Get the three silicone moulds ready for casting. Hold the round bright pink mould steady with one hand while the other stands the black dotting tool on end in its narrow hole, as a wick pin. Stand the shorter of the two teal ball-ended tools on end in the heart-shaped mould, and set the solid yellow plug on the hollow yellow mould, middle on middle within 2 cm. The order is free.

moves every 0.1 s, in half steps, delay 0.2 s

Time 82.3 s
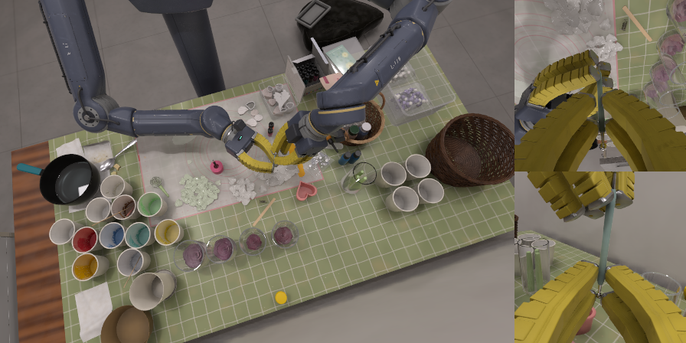C573 R508687309579501439439500421004e375678350 L511670311455589489523500403005e590621385

hold
hold
R500500500500500500524
hold
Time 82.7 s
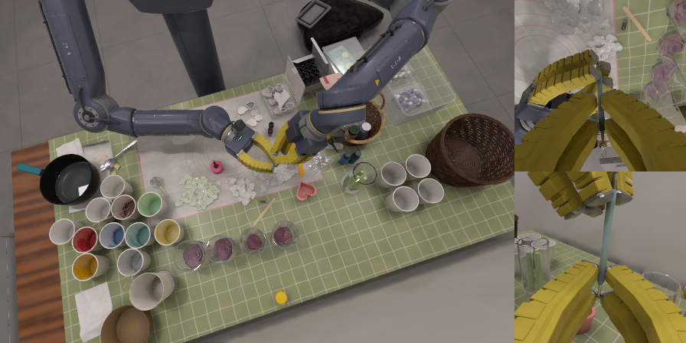C573 R508688309579501439439500421004e375678350 L511670311455589489523500403003e590621385

hold
hold
hold
hold
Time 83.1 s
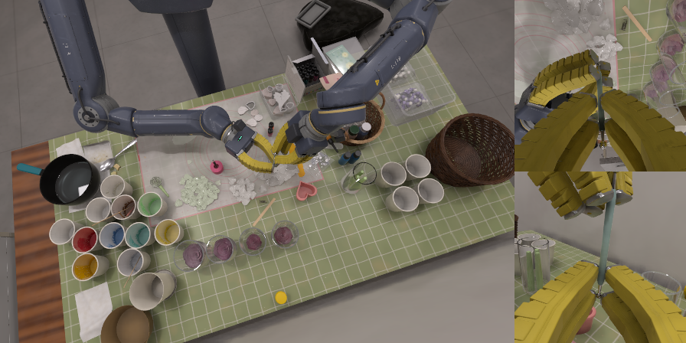C573 R508688309579501439439500421006e375678350 L511670311455589489523500403003e590621385

R500500500
hold
R494498505
R480496515
R465494527
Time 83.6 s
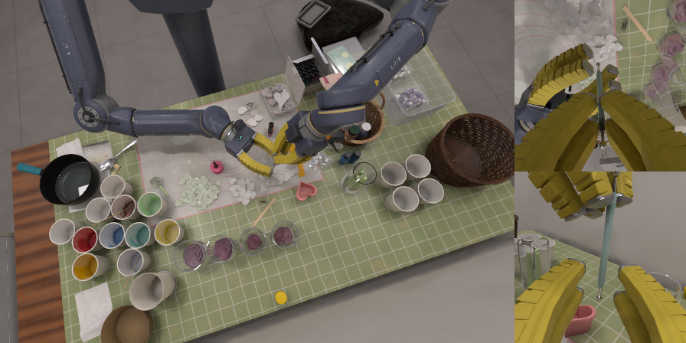C573 R508687309579501439439500421031e375678350 L511670311455589489523500403002e590621385

R454492536
R445486542
R440478546
R440472546 L509506501500496500500e504494508
